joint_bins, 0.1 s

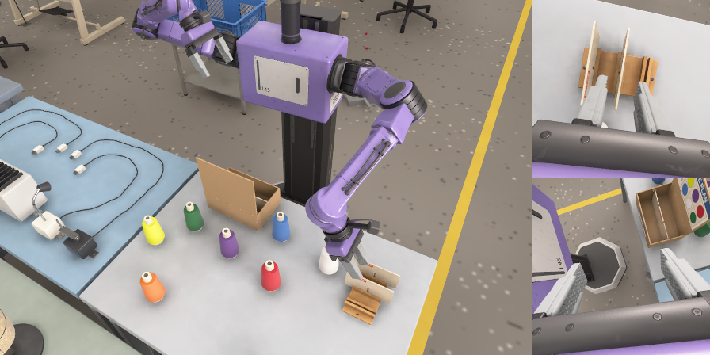R joints 132 69 100 128 109 103 -41, 294 -131 386, 8 52 -85, 99 -16 0, 94. L joints 121 41 38 76 64 95 85, 595 450 113, 2 49 -87, 100 -4 0, 36. Torso joints 688. Base. Camera 1154 535 1007, -59 -36 -72, -47 88 -5

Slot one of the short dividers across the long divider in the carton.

128 128 128 128 128 128 128 255 128 128 128 128 128 128 128 97 128 128 128 128
